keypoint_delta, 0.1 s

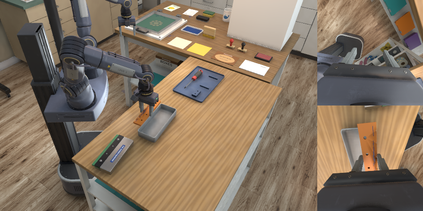R -54 893 965, 0 100 0, -88 0 48, 41. L -206 846 1696, 0 100 1, 98 0 20, 80. Camera 996, 0 66 75, 100 -1 0

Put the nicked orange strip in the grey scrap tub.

R502500500491499505509499495
